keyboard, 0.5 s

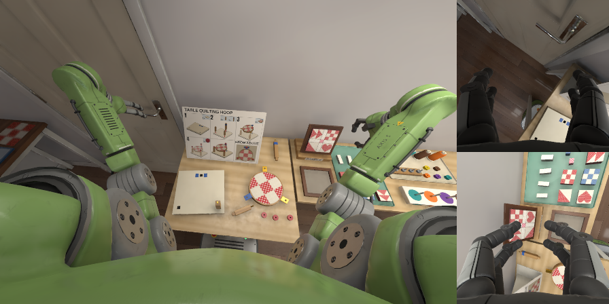R 526 485 361, 23 92 32, 5 32 -95, 37, tips 19 -27 146, 18 27 146, -18 26 146, -18 -27 147. L -439 481 452, -18 92 34, 88 0 47, 126, tips 18 74 147, 18 -74 147, -18 -74 147, -18 74 147. Base. Camera 1653, 0 86 51, 100 0 0

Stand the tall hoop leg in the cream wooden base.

R> a90 f30 w14 k7 q39 l11
